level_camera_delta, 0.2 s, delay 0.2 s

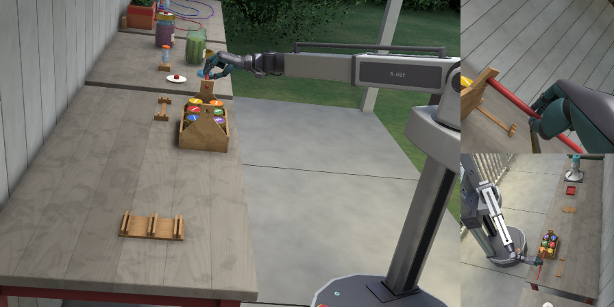R -8 583 1770, -71 71 -5, -70 -71 -6, 9, tips 14 36 122, 23 60 122, 6 60 123, -7 29 63, -17 31 56. Base. Camera 1523, 6 45 89, 99 -12 0

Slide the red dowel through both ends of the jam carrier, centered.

R501502456499498500491t502513495i499495499m500493497r500500499l500500500 B500500500
